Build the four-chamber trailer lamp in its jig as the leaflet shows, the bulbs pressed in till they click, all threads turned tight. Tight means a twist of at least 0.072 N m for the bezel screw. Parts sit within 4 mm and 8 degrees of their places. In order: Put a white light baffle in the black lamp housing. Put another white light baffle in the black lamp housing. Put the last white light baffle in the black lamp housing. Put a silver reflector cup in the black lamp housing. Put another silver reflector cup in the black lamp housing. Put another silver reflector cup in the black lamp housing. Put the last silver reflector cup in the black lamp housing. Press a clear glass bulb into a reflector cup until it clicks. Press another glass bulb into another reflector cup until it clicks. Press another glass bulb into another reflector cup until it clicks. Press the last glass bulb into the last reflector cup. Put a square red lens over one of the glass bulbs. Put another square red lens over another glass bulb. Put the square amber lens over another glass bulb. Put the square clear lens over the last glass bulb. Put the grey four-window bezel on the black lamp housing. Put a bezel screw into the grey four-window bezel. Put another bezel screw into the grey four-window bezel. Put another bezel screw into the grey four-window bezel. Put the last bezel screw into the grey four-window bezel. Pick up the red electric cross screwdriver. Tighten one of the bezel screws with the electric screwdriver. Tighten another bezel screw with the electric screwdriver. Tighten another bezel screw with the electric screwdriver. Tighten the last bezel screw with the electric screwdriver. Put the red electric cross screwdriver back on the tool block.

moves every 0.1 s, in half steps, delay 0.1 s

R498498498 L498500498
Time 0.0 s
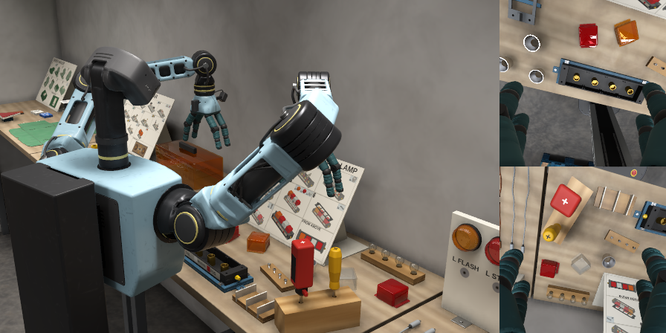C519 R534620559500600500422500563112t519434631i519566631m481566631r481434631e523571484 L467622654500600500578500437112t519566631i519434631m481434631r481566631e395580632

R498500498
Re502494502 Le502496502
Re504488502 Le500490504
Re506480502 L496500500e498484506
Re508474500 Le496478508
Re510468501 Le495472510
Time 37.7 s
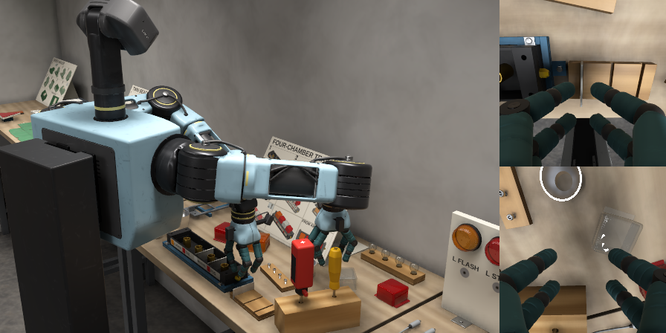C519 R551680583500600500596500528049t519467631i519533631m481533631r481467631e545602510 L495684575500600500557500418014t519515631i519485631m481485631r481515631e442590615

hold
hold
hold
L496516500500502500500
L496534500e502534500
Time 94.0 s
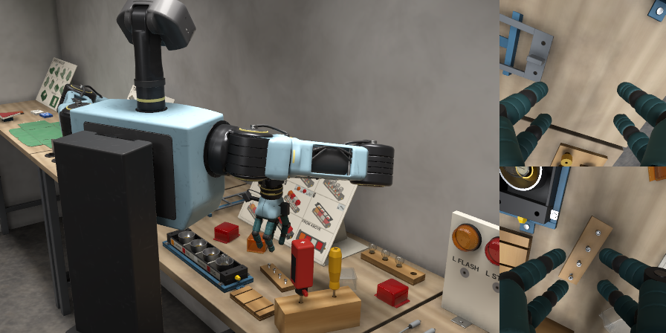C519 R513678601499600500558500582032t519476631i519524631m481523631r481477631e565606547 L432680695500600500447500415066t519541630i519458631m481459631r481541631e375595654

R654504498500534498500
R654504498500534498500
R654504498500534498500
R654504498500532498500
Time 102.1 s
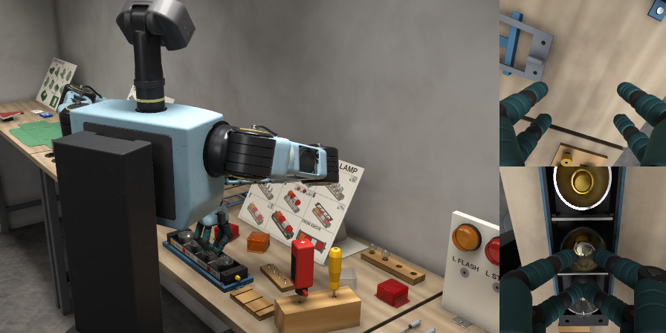C519 R474689612500600500581500559015t518486630i519517630m481504626r481495626e541618580 L432680695500600500447500415066t519541630i519458631m481459631r481541631e375595654

R500518498
R500520498
R500522498t500534478i500452461
hold
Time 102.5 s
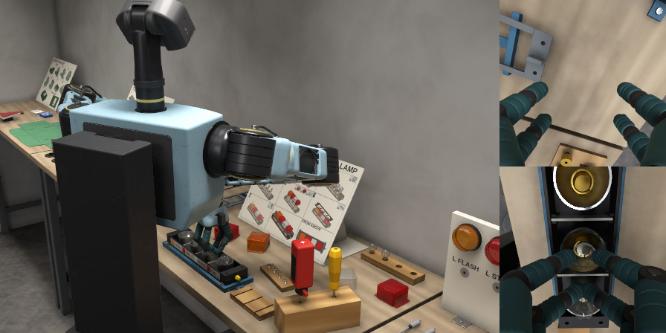C519 R474689612500600501581499559015t518486630i519517630m481504626r481495626e542618580 L432680695500600500447500415066t519541630i519458631m481459631r481541631e375595654

R500520498
R500510498
R502502498
R500500498
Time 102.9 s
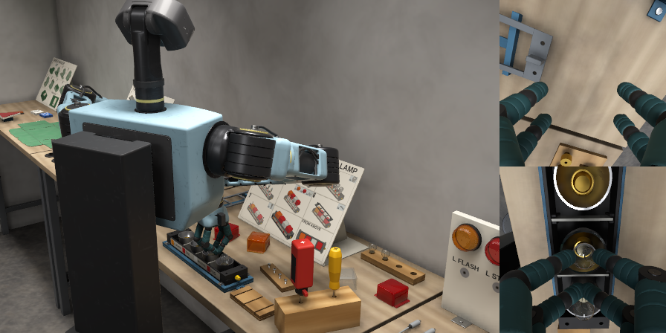C519 R474689612500600502581499559015t518486629i519517630m481504626r481495626e542618580 L432680695500600500447500415066t519541630i519458631m481459631r481541631e375595654

hold
hold
hold
R500498498
R500496498
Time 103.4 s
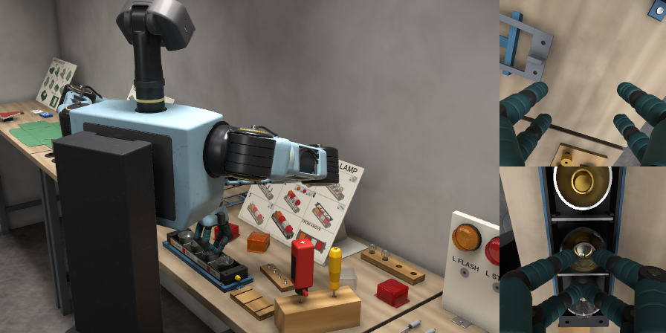C519 R474689612500600501581500559015t518486629i519517630m481504626r481495626e541618580 L432680696500600500447500415066t519541630i519458631m481459631r481541631e375595654

R500494498
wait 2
R500496498t500527485i500460474m500472479r500528479
R500498498t500510496i500484494m500489494r500511494
Rt500499500i500501500m500501500r500499500
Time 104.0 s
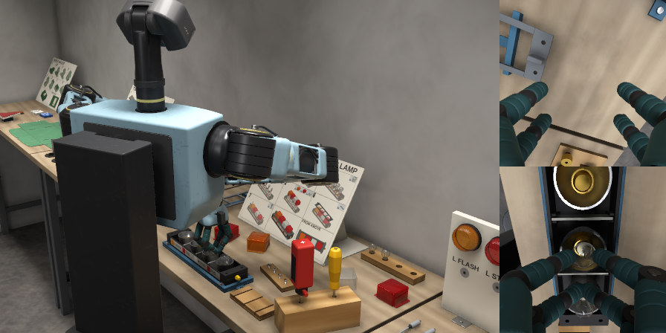C519 R474689612501600500581500559016t518485630i519518631m481505627r481495627e541618580 L432680696500600500447500415066t519541630i519458631m481459631r481541631e375595654

Rt500497500i500503500m500503500r500497500
Rt500496500i500504500m500504500r500496500
Rt500493500i500507500m500512502r500489502
Rt500493501i500504500m500513503r500487503
R502496496t500496501i500501500m500512503r500488503
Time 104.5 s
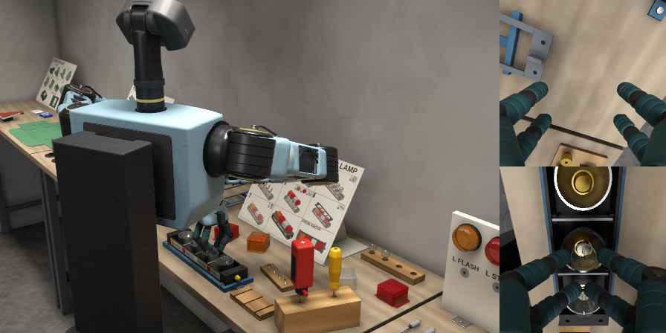C519 R474688612500600500581500559026t518480630i519522631m481511627r481489627e541618580 L432680696500600500447500415066t519541630i519458631m481459631r481541631e375595654

R502474496m500508502r500492502
R504452496
R518442493m500502501
R541450490500502500500
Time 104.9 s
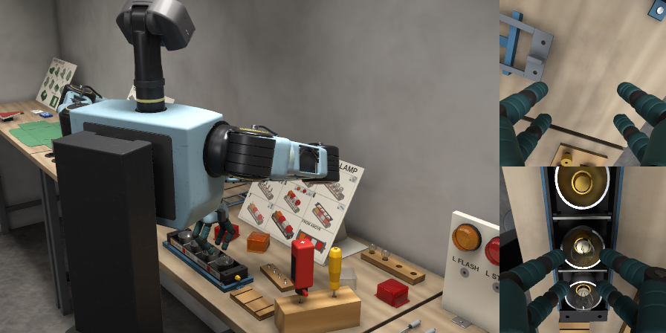C519 R474686612500600500581500559032t518476631i519524631m481522630r481478630e542616580 L432680696500600500447500415066t519541630i519458631m481459631r481541631e375595654

R579472484500504500500
R611494478
R634504475500506500500
R646504472
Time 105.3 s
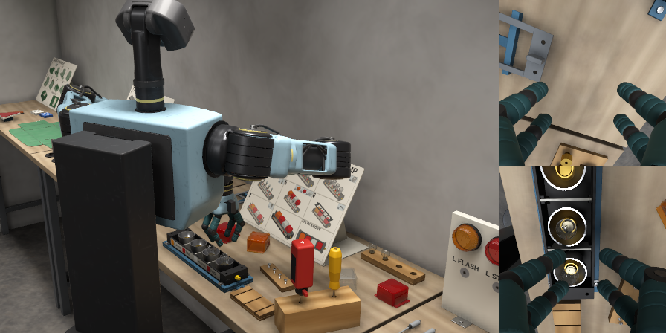C519 R483680611500600500581500558032t518476631i519524631m481523631r481477631e550612574 L432680696500600500447500415066t519541630i519458631m481459631r481541631e375595654

R648500472500506498500
R650500472500506498500
R648498472498506498500
R650498472498506500500
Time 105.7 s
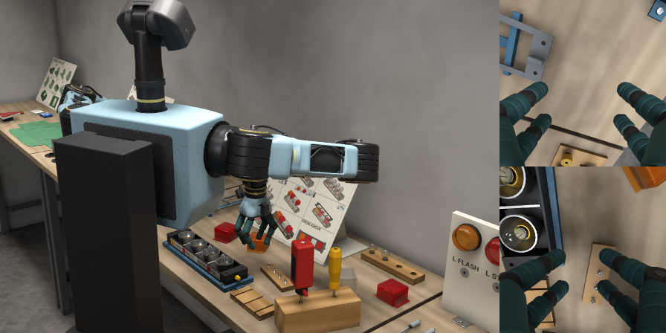C519 R503681608500600501583500556032t518476631i519524631m481523631r481477631e562608557 L432680696500600500447500415066t519541630i519458631m481459631r481541631e375595654

R650498472500506500500
R650498472500506500500e519472405
R650498472500506498500e513474415
R650498474500508498500e506478428
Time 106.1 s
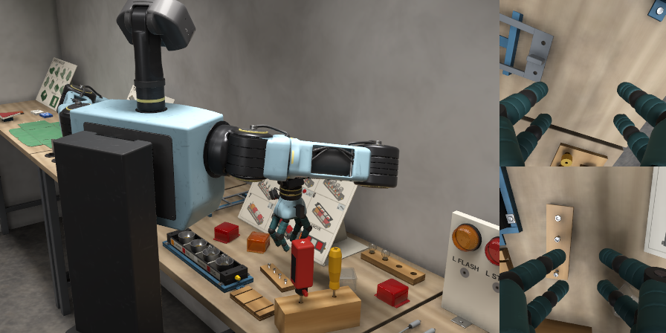C519 R529680604499600500585501553032t518476631i519524631m481523631r481477631e567604540 L432680696500600500447500415066t519541630i519458631m481459631r481541631e375595654

R648498474e504480436
R648498476500506498500e501484448
R649498484500506498500e500492468
R648498498500506498500
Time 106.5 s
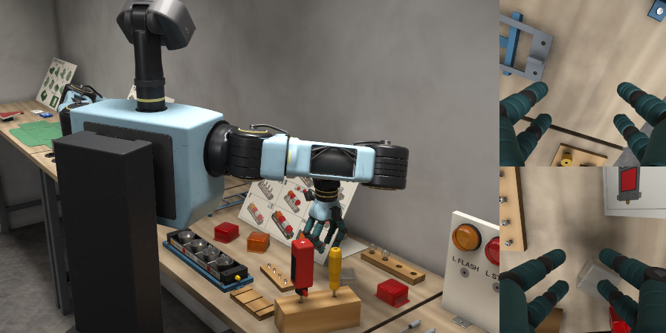C519 R552680600499600500586500550032t518476631i519524631m481523631r481477631e568601529 L432680695500600500447500415066t519541630i519458631m481459631r481541631e375595654

R645498520500506498500
R642500538500506498500
R637500552500506498500
R631502557500506498500
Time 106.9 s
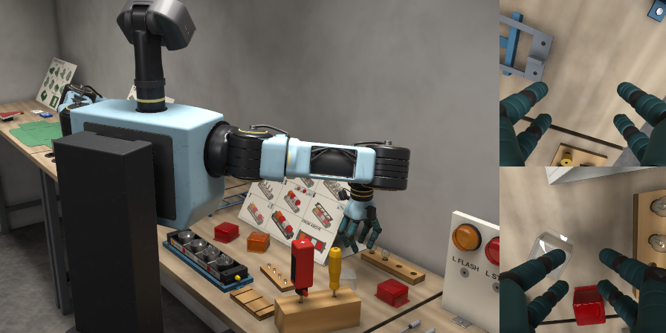C519 R575680602499600500588501548032t518476631i519524631m481523631r481477631e568601529 L432679695500600500447500415066t519541630i519458631m481459631r481541631e375595654

R611504554500506498500
R590504545
R556504529
hold
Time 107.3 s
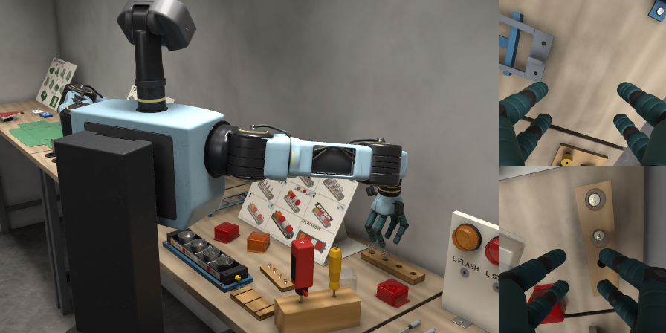C519 R594681610499600500589501545032t518476631i519524631m481523631r481477631e567603542 L433680696500600500447500415066t519541630i519458631m481459631r481541631e375595654

hold
hold
hold
hold
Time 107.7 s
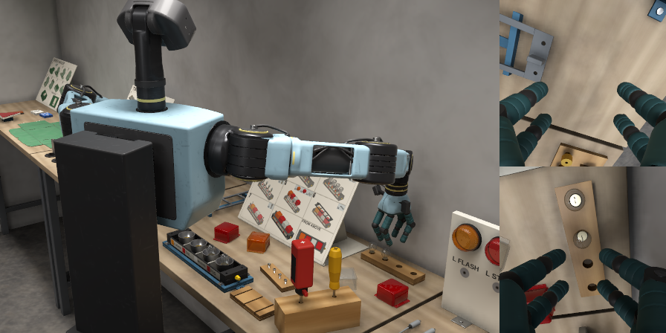C519 R597681612500600500590500544032t518476631i519524631m481523631r481477631e566604546 L432680695500600500447500415066t519541630i519458631m481459631r481541631e375595654

R498522500
R496546502
R496564500
R496566500t500505500i500495500m500495500r500504500
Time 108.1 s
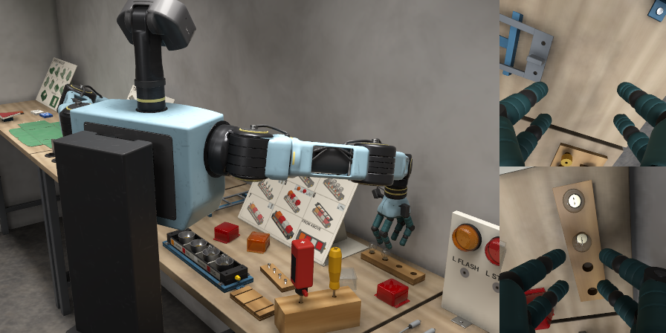C519 R597685613500600500590500544032t518476631i519524631m481523631r481477631e566605546 L432680695500600500447500415066t519541630i519458631m481459631r481541631e375595654

R498550498
R498530498t500505500m500495500
Rt500505500i500495500m500495500r500504500
hold
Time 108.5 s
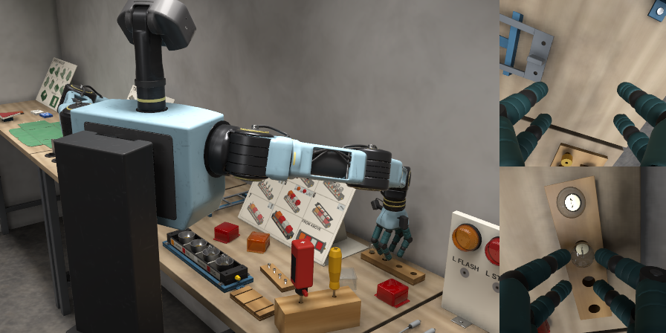C519 R597693613500600500590500545022t518481631i519519631m481518631r481481631e564609549 L432680696500600500447500415066t519541630i519458631m481459631r481541631e375595654

R498500498t500501500i500499500m500499500r500501500
Rt500505498i500493497m500494497r500505498
Rt500510496i500485494m500487494r500512495
Rt500513495i500480492m500483492r500517493
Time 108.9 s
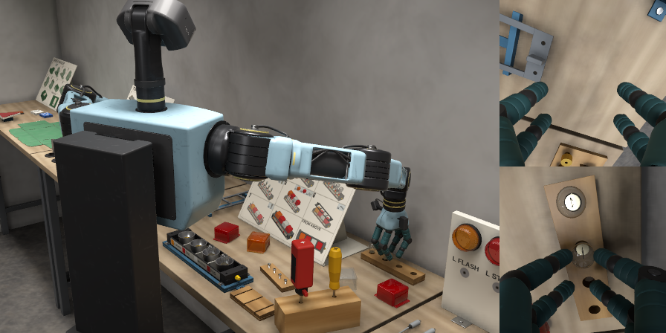C519 R597693613500600500590500544019t518483631i519518631m481513630r481485630e564609549 L432680695500600500447500415066t519541630i519458631m481459631r481541631e375595654

R498496498
R498474498i500480492m500492497r500508497
R494446498
R480416493t500513495
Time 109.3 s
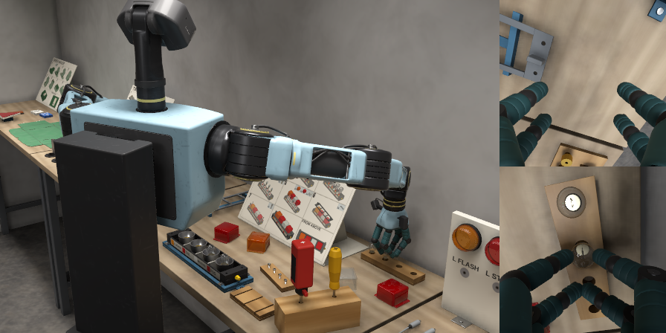C519 R597692613500600500590500545017t518484631i519517631m481505626r481493627e564609549 L432680696500600500447500415066t519541630i519458631m481459631r481541631e375595654

R459400486
R433394474500498500500e518448433
R408402467e514450427
R386428460500496500500
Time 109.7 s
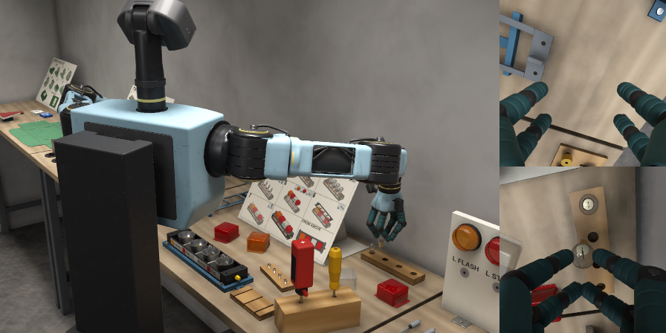C519 R591677611501600500589499545017t518484631i519517631m481505627r481493627e567603542 L432680695500600500447500415066t519541630i519458631m481459631r481541631e375595654

R368458457500496502500
R356484462500494502500
R349500470498494502500t500512496i500481493m500494497r500507497
R346510488498494502500
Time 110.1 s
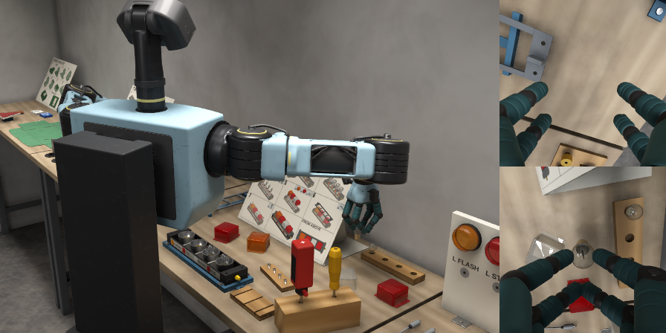C519 R572670605501600501588498547017t518484631i519517631m481505627r481493627e568598530 L432680695500600500447500415066t519541630i519458631m481459631r481541631e375595654

R346514504498494502500
R345514517
R346514528500494502500t500511496i500483493m500496498r500505498
R346512532500494502500t500510496i500484493r500504498e491512588
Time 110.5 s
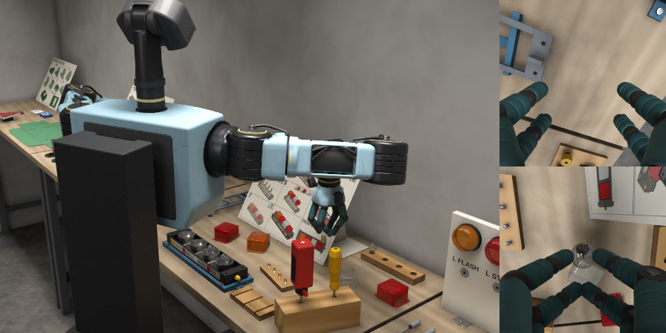C519 R549672606501600500587499550017t518484631i519517631m481505627r481493627e568599532 L432680695500600500447500415066t519541630i519458631m481459631r481541631e375595654

R348512536500494502500i500485494m500497499
R350512536500494502500t501509497r500503499
R350512536500494502500
R350512536502494502500i500484494
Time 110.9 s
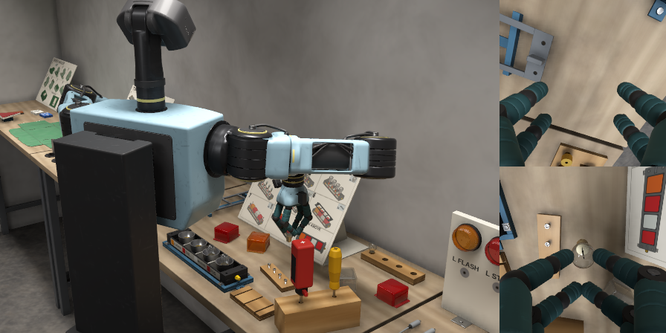C519 R528674610501600500585499552017t518484631i519517631m481505627r481493627e566601547 L432680696500600500447500415066t519541630i519458631m481459631r481541631e375595654

R350512534502494502500
R350512536502494502500
R350512534i500486495m500497499
R352512536500494502500m500498499r500503499
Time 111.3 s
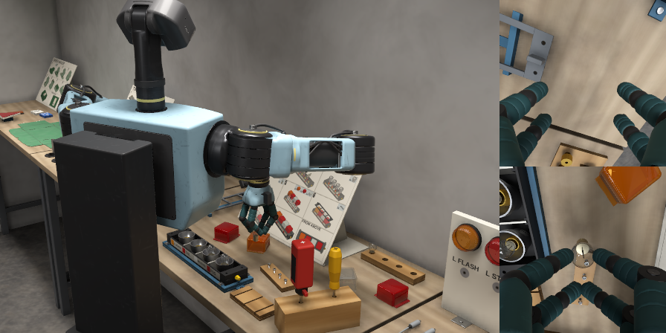C519 R502677617501600500584499555018t519484631i519517631m481505627r481492628e559605564 L432680696500600500447500415066t519541630i519458631m481459631r481541631e375595654

R352512534t499508497
R354516534502494500500r500502499
R358518534502494500500m500498499
R376520529
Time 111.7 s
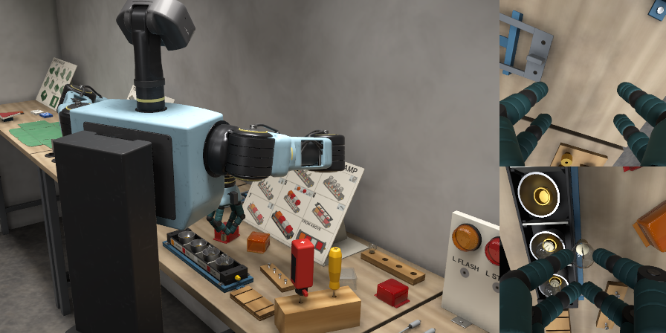C519 R482678622501600499582500557018t518484631i519517631m481506627r481492628e545610580 L432680696500600500447500415066t519541630i519458631m481459631r481541631e375595654

R401520523502496502500
R437514513
hold
R490502501
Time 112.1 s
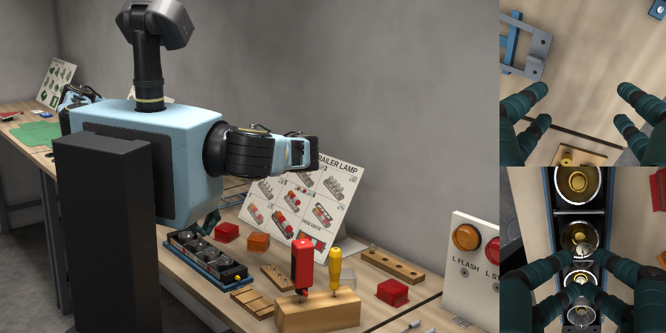C519 R465681626501600500581500559018t518484631i519517631m481506627r481492628e531613589 L432680696500600500447500415066t519541630i519458631m481459631r481541631e375595654

hold
hold
hold
hold
hold
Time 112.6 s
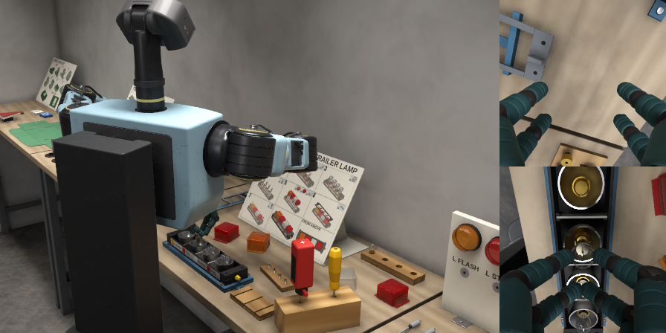C519 R464682626500600500581500559018t518484631i519517631m481506627r481492628e529613590 L432680696500600500447500415066t519541630i519458631m481459631r481541631e375595654

R502500496
R504500496
hold
hold
hold
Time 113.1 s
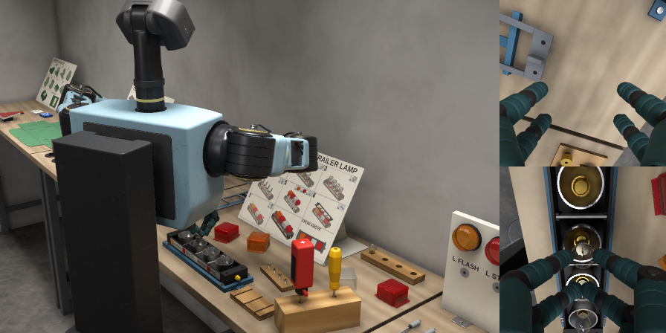C519 R464682626500600500581500559018t518484631i519517631m481506627r481492628e530613590 L432680696500600500447500415066t519541630i519458631m481459631r481541631e375595654

R502512496t501512495i500480491m500492496r500508496
R502526494t501523488i500465479m500478485r500523485
R502534494t500533479i500453462m500466470r500535470
R500534494t500533479i500452460m500466469r500535469
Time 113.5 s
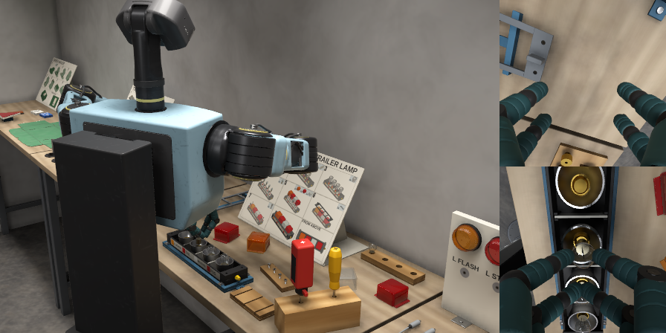C519 R464684626500600500581500559016t519485630i519517631m481504626r481494627e530614589 L432680696500600500447500415066t519541630i519458631m481459631r481541631e375595654

R500528496t500533479i500452459m500466469r500535469
R500520496
R500514498
R500512498
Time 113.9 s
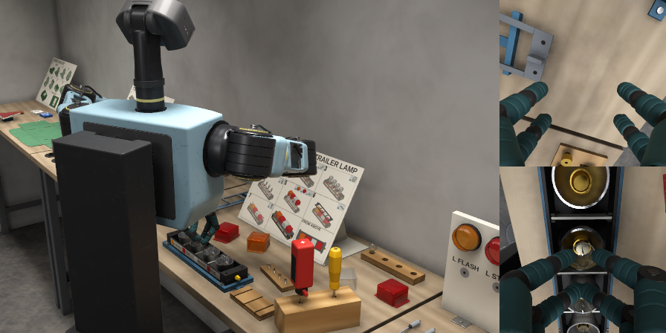C519 R464688626500600500581500559015t519486630i519517631m481503626r481494627e529616589 L432680696500600500447500415066t519541630i519458631m481459631r481541631e375595654

R502514498
R502516498
R502520498
R502522498
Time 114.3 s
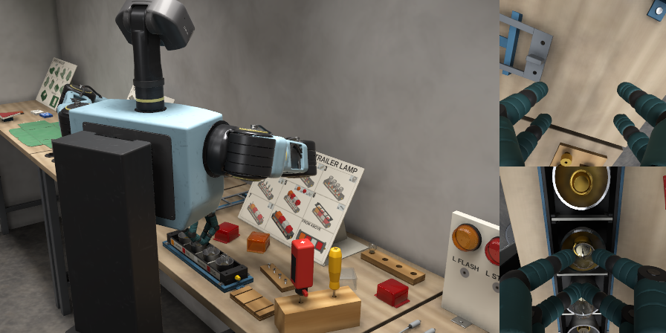C519 R464689626500600501581499559015t519486630i519517630m481503626r481494627e529616589 L432680695500600500447500415066t519541630i519458631m481459631r481541631e375595654

Rt500533478i500452460
R504520496
R504510496
R504502496
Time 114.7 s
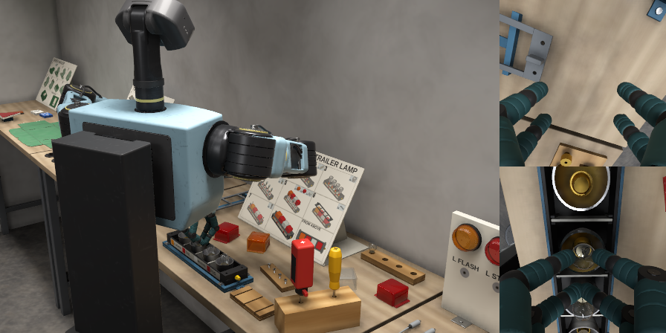C519 R464689626500600502581499559015t519486629i519517630m481503626r481494627e529616589 L432680695500600500447500415066t519541630i519458631m481459631r481541631e375595654

R502500496
hold
hold
hold
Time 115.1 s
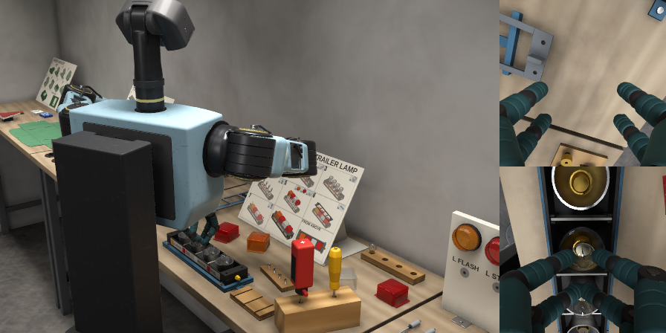C519 R464689626500600501581500559015t519486629i519517630m481503626r481494627e529616589 L432680696500600500447500415066t519541630i519458631m481459631r481541631e375595654

R502506496
R502510496
R502512496
R502516496
R502518496
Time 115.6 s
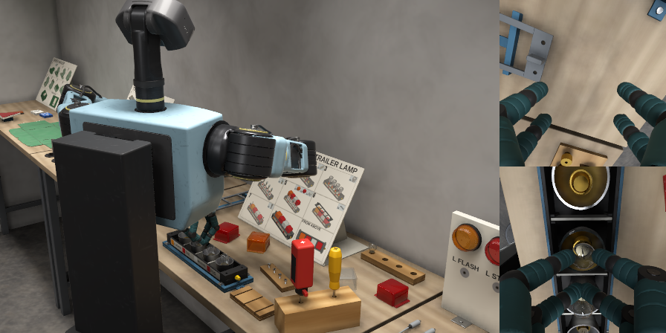C519 R464689626500600501581499559015t519486629i519517630m481503626r481494627e529616589 L432680695500600500447500415066t519541630i519458631m481459631r481541631e375595654

R502522496
R502524496
R502526496
R502526496
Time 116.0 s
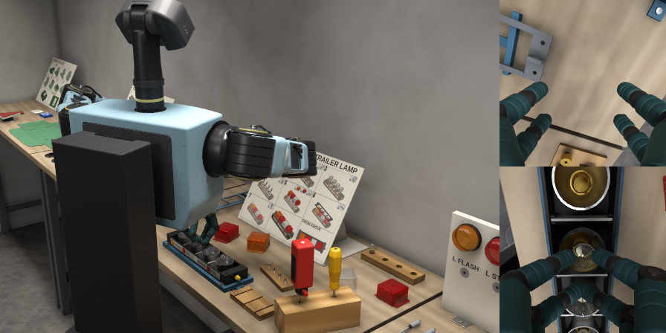C519 R464689626500600502581499559015t519486629i519517630m481503626r481494627e529616589 L432679695500600500447500415066t519541630i519458631m481459631r481541631e375595654

R502524496
R502512496
R502500496
R502498498
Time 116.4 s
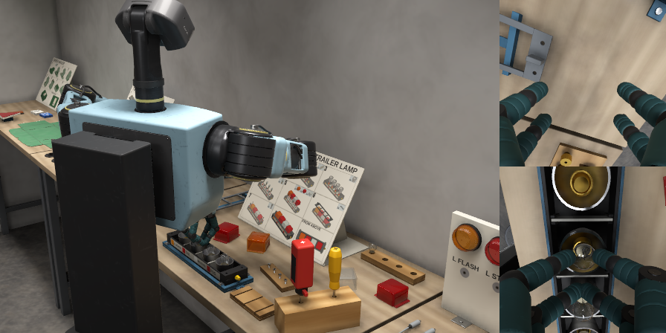C519 R464689626499600502581499559015t519486629i519517630m481503626r481494627e529616589 L432679695500600500447500415066t519541630i519458631m481459631r481541631e375595654

R502498498
hold
hold
R502500496
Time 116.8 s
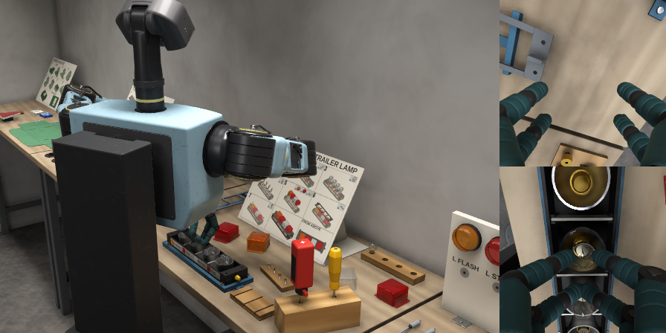C519 R464689626500600501581499559015t519486629i519517630m481503626r481494627e529616589 L432680696500600500447500415066t519541630i519458631m481459631r481541631e375595654

hold
hold
R502498496
R502496496
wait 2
Rt500526486i500460474m500473479r500529479
R502498498t500509496i500485494m500490494r500511494
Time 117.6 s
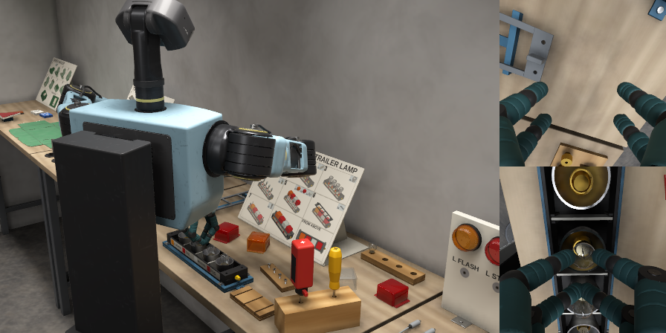C519 R464689626501600500581499559015t519485629i519517630m481503626r481494627e529616589 L432680696500600500447500415066t519541630i519458631m481459631r481541631e375595654

Rt500499500i500501500m500501500r500499500
Rt500497500i500503500m500503500r500497500
Rt500496500i500505500m500504500r500495500
Rt500494500i500506500m500513502r500490502
Rt500492501i500504500m500514503r500488503
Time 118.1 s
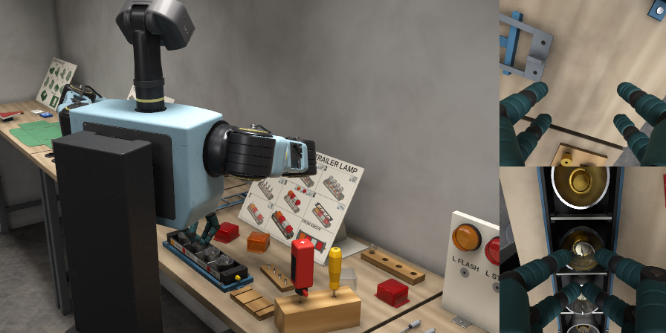C519 R464689626500600500581500559022t519482630i519519630m481506627r481491627e529616589 L432680696500600500447500415066t519541630i519458631m481459631r481541631e375595654

R500496496t500496501m500513503r500490503
R500474496t500499501m500508502r500493502
R502450496t500499501m500504502
R506428494t500502500i500495499m500497500r500503499
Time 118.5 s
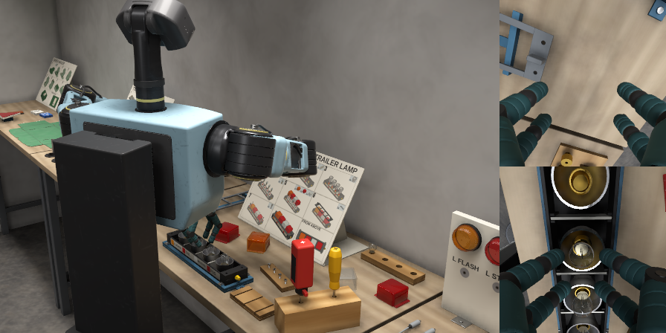C519 R464689626500600500581500559033t519475630i519524630m481520629r481480630e529616589 L432680696500600500447500415066t519541630i519458631m481459631r481541631e375595654

R516418493500504500500t500499500i500501500m500501500r500499500
R543422484500508500500t500505499i500494499m500495499r500506499
R573432476498516500500t500501500i500502501m500503501r500497501
R604446468500522500500
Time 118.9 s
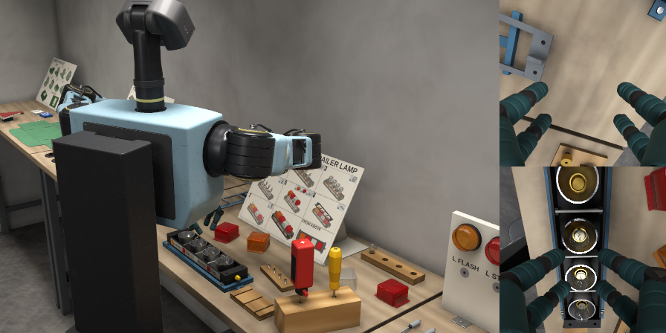C519 R465678625500600501581500558031t519475631i519522630m481521630r481479630e533610589 L432680696500600500447500415066t519541630i519458631m481459631r481541631e375595654

R626458461498526500500i500503501
R639464458500528500500
R643468456498528500500
R643468456498530498500
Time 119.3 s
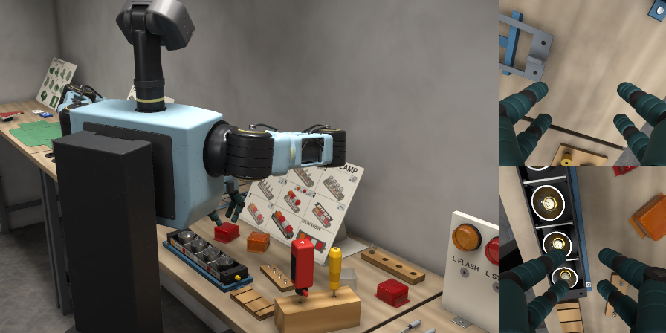C519 R483669621500600501588500547030t519477631i519523631m481523631r481477631e547606579 L432680696500600500447500415066t519541630i519458631m481459631r481541631e375595654

R643470456498530498500
R645468458498530498500
R644466462500530500500
R646460470500530500500
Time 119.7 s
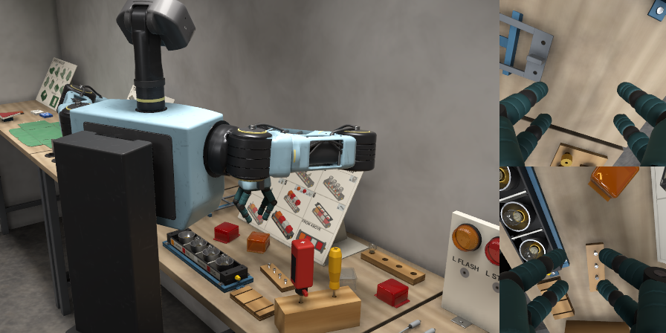C519 R502665615500600500594500535031t519477631i519523631m481523631r481477631e561602562 L432680696500600500447500415066t519541630i519458631m481459631r481541631e375595654

R643454480500530500500
R643448492498528498500
R640440504498528498500
R636436511498528498500e508470462
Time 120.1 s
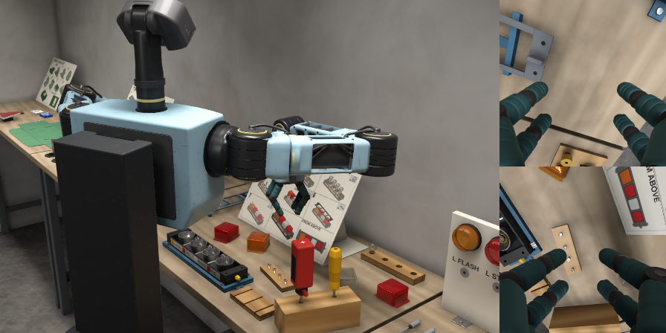C519 R527658612499600501598500518031t519477631i519523631m481523631r481477631e567598545 L432680695500600500447500415066t519541630i519458631m481459631r481541631e375595654

R633432517500528498500
R633430521500528498500
R633430521500526498500
R633432523500526500500
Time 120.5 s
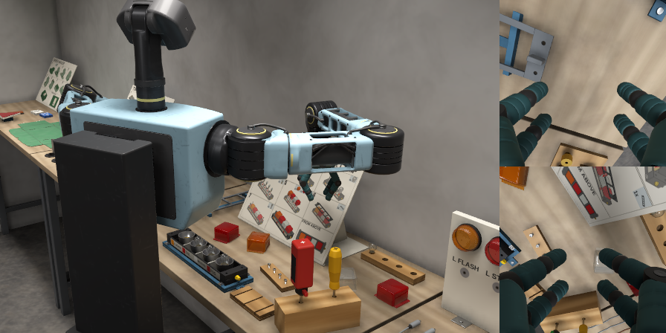C519 R548648614500600500600500503031t519477631i519523631m481523631r481477631e568594540 L432680696500600500447500415066t519541630i519458631m481459631r481541631e375594654

R633440523500528500500
R633472523500528498500
R625512523500526498500
R605562520500520498500
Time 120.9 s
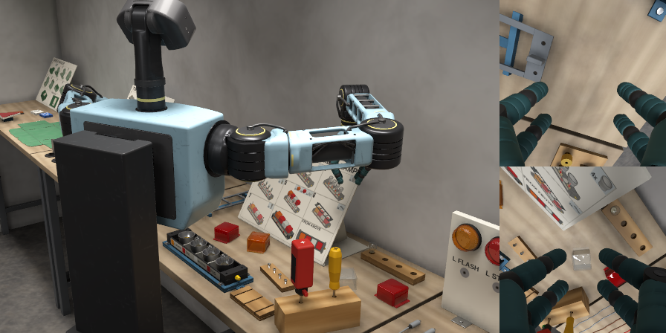C519 R566639618499600500600501491031t519477631i519523631m481523631r481477631e568592542 L432680695500600500447500415066t519541630i519458631m481459631r481541631e375594654

R579602514500516498500
R556630509500512496500
R538644506
R526650501
